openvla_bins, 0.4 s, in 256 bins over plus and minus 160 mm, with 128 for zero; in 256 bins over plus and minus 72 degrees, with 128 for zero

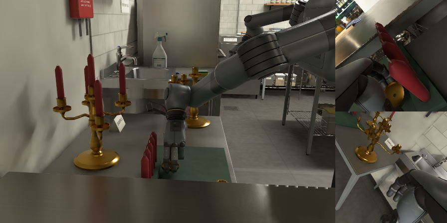R 379 -245 1660, 0 95 31, -94 10 -33, 38, tips 17 19 123, 26 74 125, 6 74 124, -13 40 66. L 8 162 953, -1 96 29, 1 -29 96, 50, tips 17 -12 123, 26 -79 124, 6 -79 125, -13 -41 58. Base. Camera 1280, 1 -95 -30

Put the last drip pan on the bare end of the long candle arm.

128 128 128 128 128 128 101 128 128 128 128 128 128 128 128 128 128 128 128 140 80 141 128 150 135 93 128 128 128 128 128 128 128 128 128 128 128 128 128 128 128
